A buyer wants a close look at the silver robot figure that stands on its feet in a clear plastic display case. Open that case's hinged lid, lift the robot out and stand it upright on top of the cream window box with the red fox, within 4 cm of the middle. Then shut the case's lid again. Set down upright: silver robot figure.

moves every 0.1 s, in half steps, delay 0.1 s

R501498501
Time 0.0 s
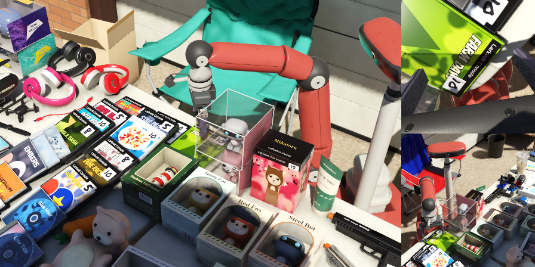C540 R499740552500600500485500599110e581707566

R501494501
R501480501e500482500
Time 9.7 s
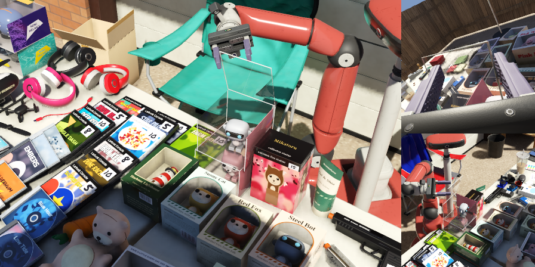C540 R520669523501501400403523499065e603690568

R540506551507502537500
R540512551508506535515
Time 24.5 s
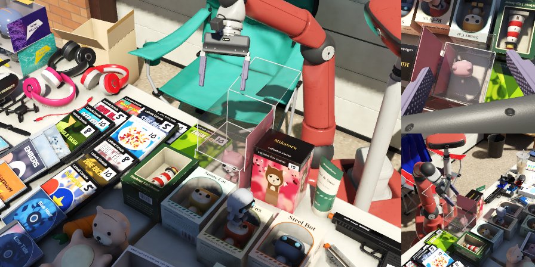C540 R511685519489579440402500519093e584690576

R472502605494480500500e452518568
R483514600489480500500e469520570
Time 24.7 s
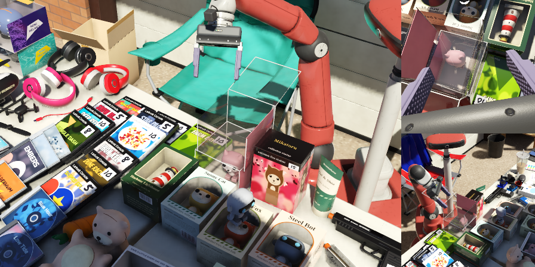C540 R508684530493577437401500512093e580692583

R497524593483480500500
R519536579477480501500
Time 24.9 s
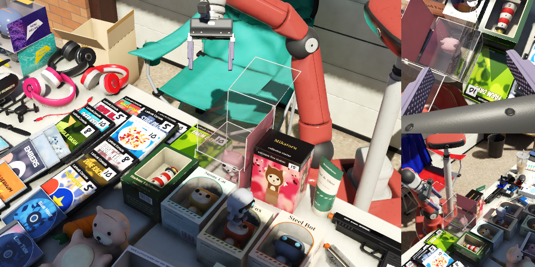C540 R505686541498575434400501504093e576694590

R536548561473480499500
R545552554470480497500
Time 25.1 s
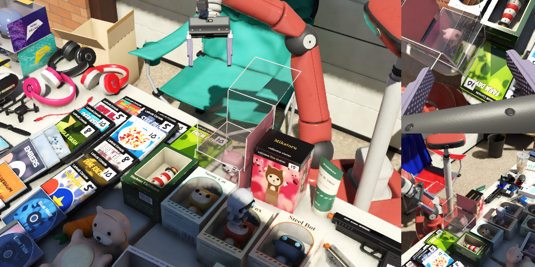C540 R507690549503569428400501497093e578696598

R548550551470480497500
R552546544470482499500
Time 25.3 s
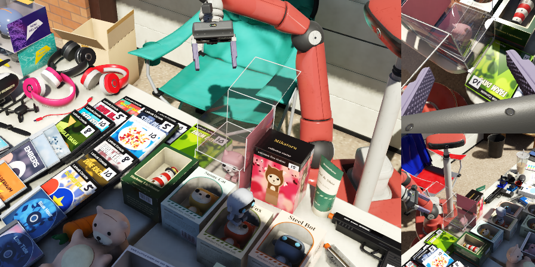C540 R511696555509560421401501489093e584698606

R559536531470484502500
R568510501472488509500
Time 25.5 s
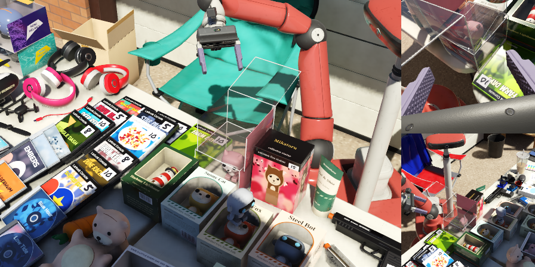C540 R517701560515551415402499482093e589702615

R574486474474492516500
R570480464479496516500
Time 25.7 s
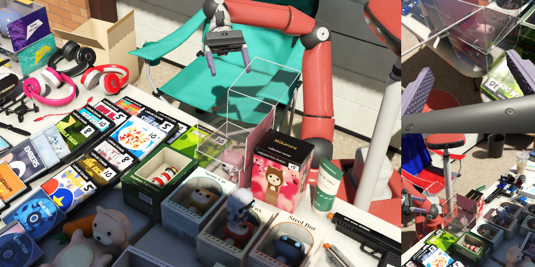C540 R524703561518541411403494478093e596706622

R556482470482498513500
R529488481
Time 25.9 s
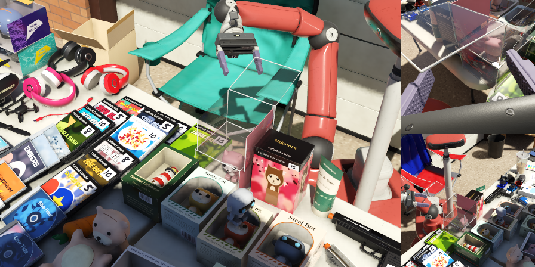C540 R532701557517535408404486477093e603709625

hold
R499500499500498500500
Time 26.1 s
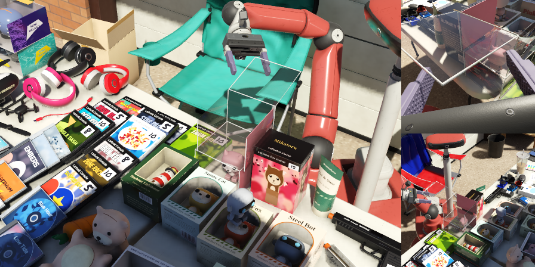C540 R536699555516531406404482478093e606711626

R500500500
R500496500500500500491
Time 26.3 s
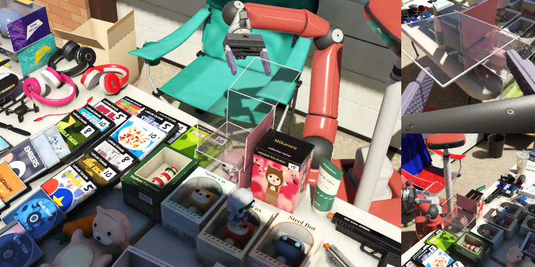C540 R535699555516531406404482477093e606711626

R500484497499500499500e500492492
R498470496
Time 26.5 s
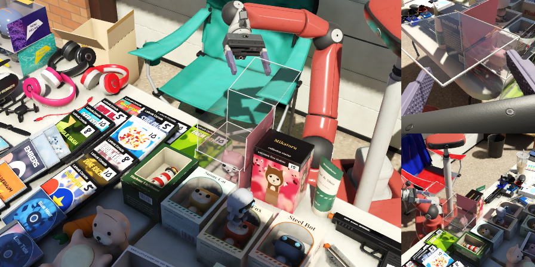C540 R535699555516531406404482477088e606711626

R494450489494498500500
R491432480490498499500
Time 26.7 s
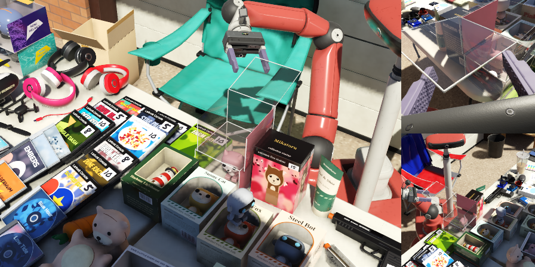C540 R535696555517530406404482477084e605709625

R484426471487498496500e464482480
R478426460483496495488e457480473
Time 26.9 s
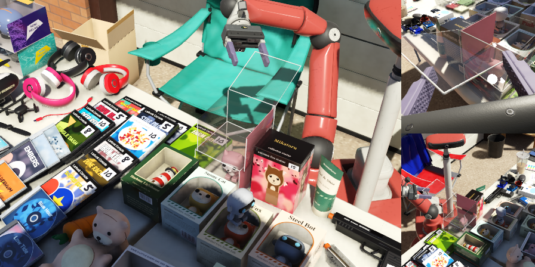C540 R534689553518527405405481477084e602708624

R473432447481494491500
R473442439483494484470
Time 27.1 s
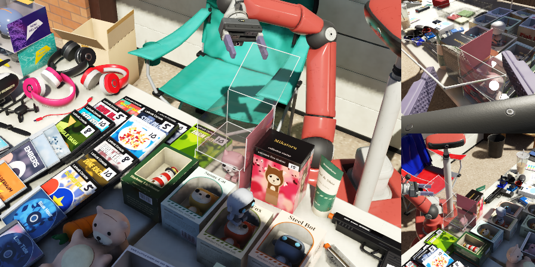C540 R532681549520521404405482476076e597706621

R473456430484494476500
R474468426487494473485
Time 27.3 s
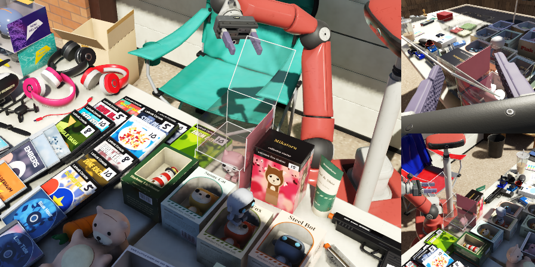C540 R529674543523514404404486475058e591704618

R475484433495496468500
R474498446503500465500e475482463
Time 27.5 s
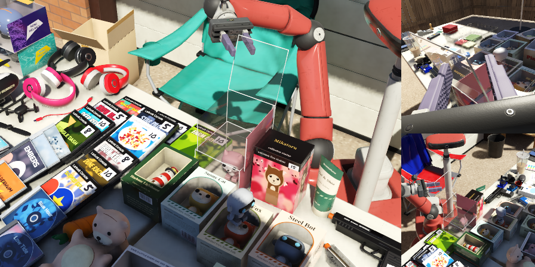C540 R526671535527507404404494473043e586703615

R476506455508502466500e483482462
R478508462510502466500
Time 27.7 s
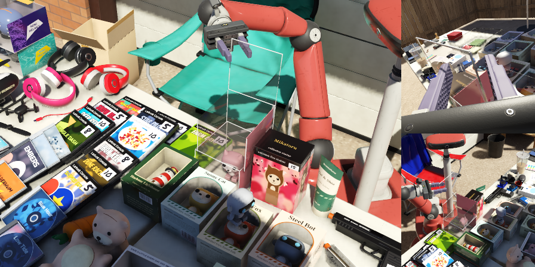C540 R523671529528504404404507472043e583701611

R479506469512502464500
R481506474512504464504
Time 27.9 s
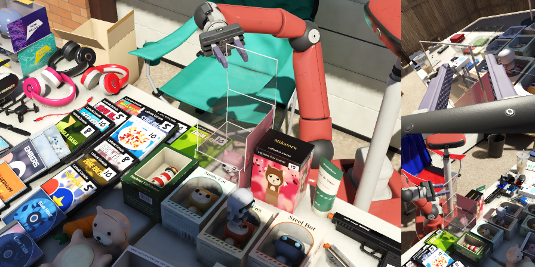C540 R520672524528505404406521473043e581699607

R481508474512508467500
R479512472513512469503
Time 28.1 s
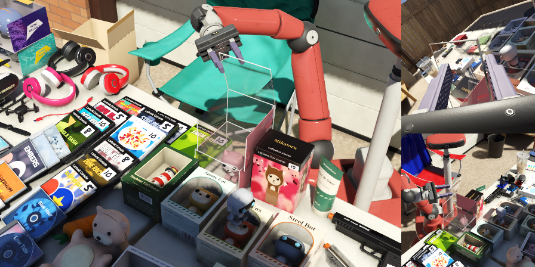C540 R518672521528505404409535476047e579698605

R481516471513512469500
R479520469513514469500
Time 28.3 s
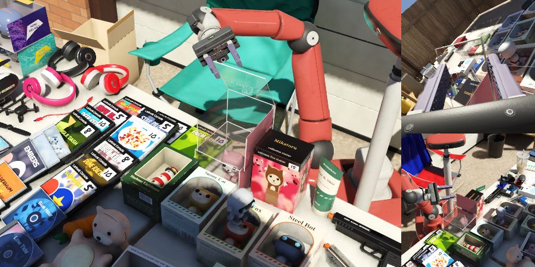C540 R515674518524507403413546482050e580697602

R479524469513514469500e509486464
R481526474515512470500e507486463
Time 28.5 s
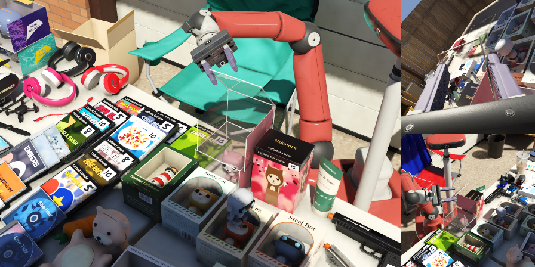C540 R513676515520509403419557488050e580696599

R481530476516512471500e505488466
R481534479516512471500e503490467
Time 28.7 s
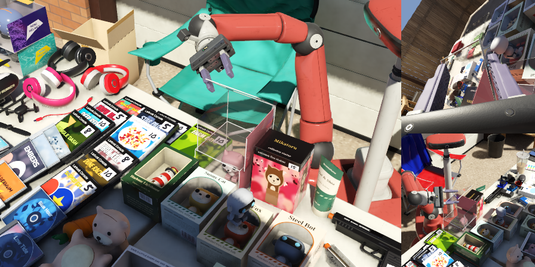C540 R511679512517512402426567495050e581694594

R484536482518512470500
R485536486518512470500
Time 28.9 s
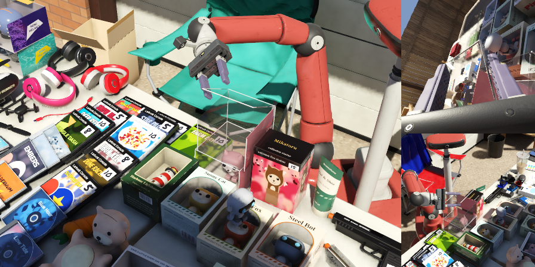C540 R508683509514516402434575503050e581693591

R484530493516512471500
R482522499518512473500
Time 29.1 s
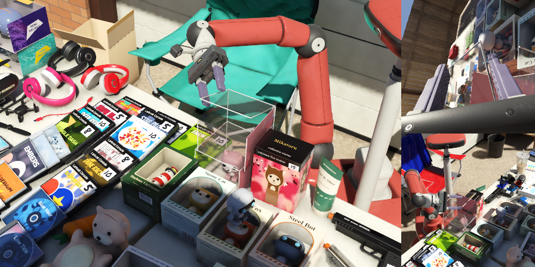C540 R507687508512521403443582511050e582692588

R480514506519512474500
R482508510519508477500
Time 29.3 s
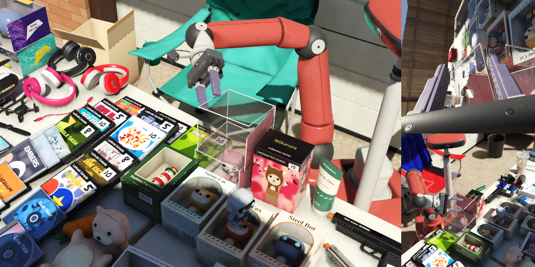C540 R504690507510526404453586519050e581692585

R485506510512504487500
R488508510504502496500
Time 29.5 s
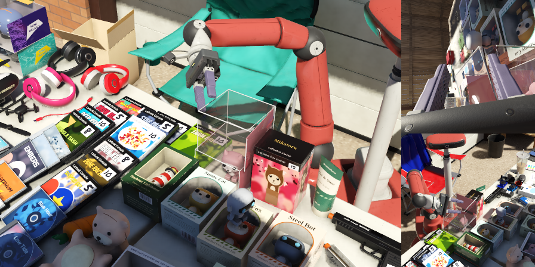C540 R502691508510533406462588527050e579692584

R489506514
R488504516
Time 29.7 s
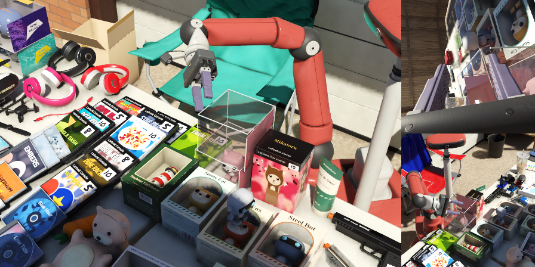C540 R501692509510534407464589529050e577693585

R492502512
hold
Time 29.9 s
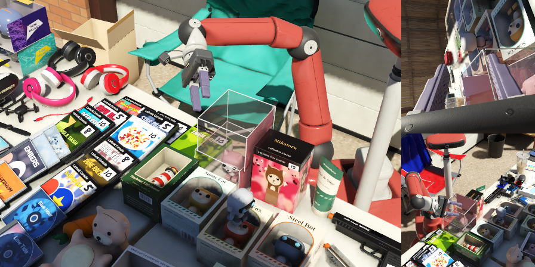C540 R499692511510534407464589529050e575693586

hold
R503498500
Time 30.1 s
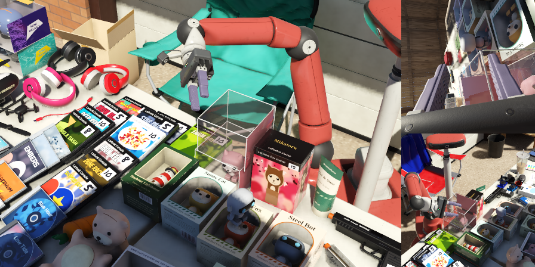C540 R499693511510534407464589529050e575693587

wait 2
R494490524500500500521
R486482550500500500540
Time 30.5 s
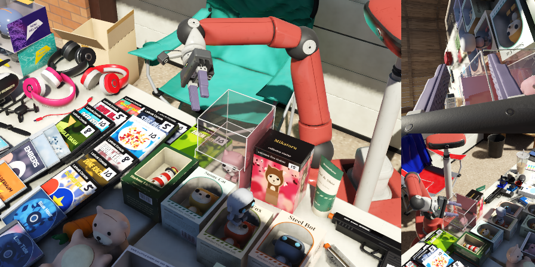C540 R499693511510534407464589529050e575693587

R479476568500500500540
R478474570500500500540
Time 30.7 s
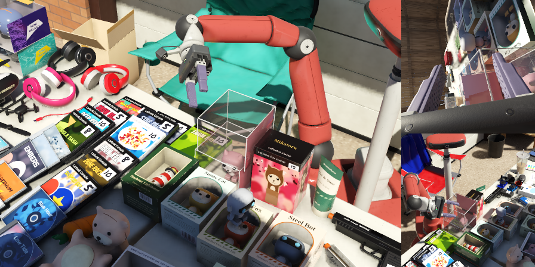C540 R497691516510534407464589529068e573694589

R482480557500500500528
R487486540
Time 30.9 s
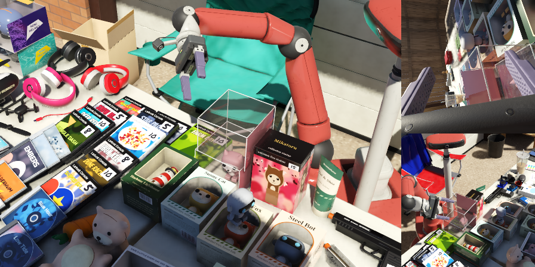C540 R494688523510534407464589529097e570696593

R495492520
R500496506
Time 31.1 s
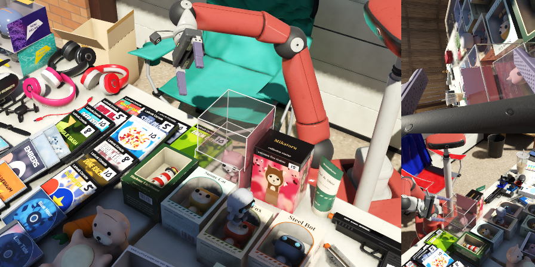C540 R493687528510534407464589529110e568697595

hold
hold
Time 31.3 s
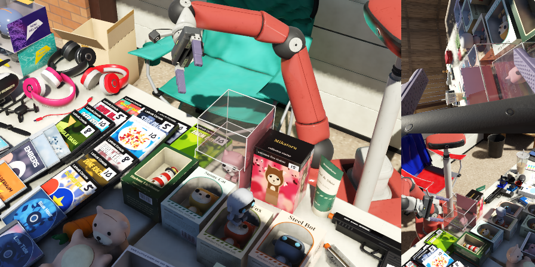C540 R492686529510534407464589529110e567698595

hold
hold
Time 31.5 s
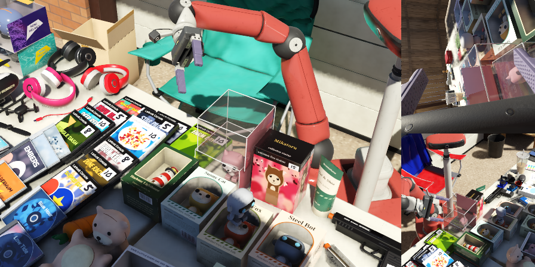C540 R492686529510534407464589529110e567698595

R503498500
hold
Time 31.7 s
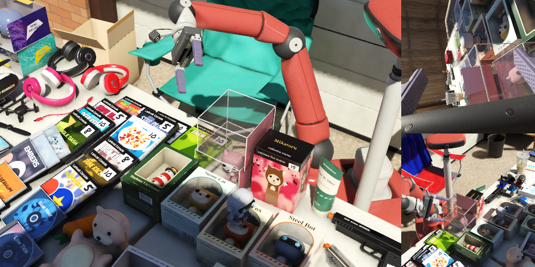C540 R492686529510534407464589529110e567698595

hold
hold
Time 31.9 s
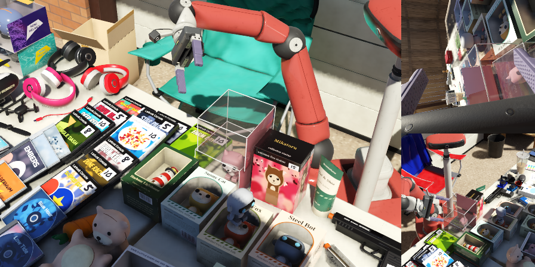C540 R493686529510534407464589529110e567698595

done
